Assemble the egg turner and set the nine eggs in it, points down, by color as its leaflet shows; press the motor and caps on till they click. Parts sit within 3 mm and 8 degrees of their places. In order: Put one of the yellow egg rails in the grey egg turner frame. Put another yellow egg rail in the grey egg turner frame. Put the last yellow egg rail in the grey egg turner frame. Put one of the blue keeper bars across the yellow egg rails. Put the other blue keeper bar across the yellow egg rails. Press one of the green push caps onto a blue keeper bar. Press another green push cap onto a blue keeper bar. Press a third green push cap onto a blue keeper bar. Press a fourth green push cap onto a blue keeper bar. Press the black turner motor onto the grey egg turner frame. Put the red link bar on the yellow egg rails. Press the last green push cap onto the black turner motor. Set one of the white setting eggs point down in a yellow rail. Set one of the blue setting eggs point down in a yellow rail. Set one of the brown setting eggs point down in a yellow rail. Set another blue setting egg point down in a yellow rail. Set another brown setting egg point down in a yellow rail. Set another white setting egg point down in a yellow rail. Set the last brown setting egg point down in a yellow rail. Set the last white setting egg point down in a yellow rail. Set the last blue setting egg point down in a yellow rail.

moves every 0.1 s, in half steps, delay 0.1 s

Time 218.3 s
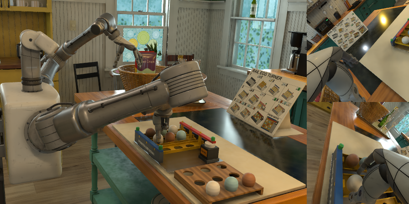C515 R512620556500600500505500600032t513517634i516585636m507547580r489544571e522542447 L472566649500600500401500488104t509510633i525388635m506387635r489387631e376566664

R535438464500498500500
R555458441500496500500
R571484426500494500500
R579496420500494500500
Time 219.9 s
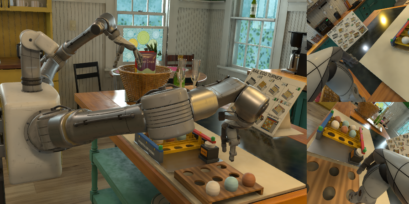C515 R571610497500600501490499599032t513517634i516585636m507547580r489544571e512552414 L472566649500600500401500488104t509510633i525388635m506387635r489387631e376566664

R562510436499496498500e521518522
R538520461
R516528484
R502520496497500500500
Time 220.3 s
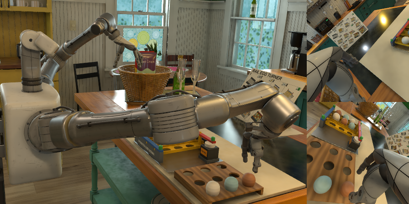C515 R584613484500600501487499599032t513517634i516585636m507547580r489544571e515556417 L472566649500600500401500488104t509510633i525388635m506387635r489387631e376566664

hold
hold
hold
R497516500
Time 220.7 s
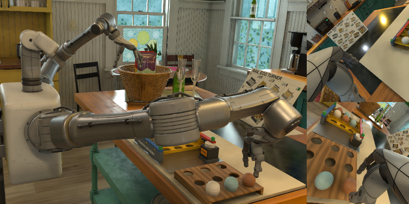C515 R584615483500600500486500599032t513517634i516585636m507547580r489544571e516557417 L472566649500600500401500488104t509510633i525388635m506387635r489387631e376566664

R496534501
R496540501
R496534501
R497520500
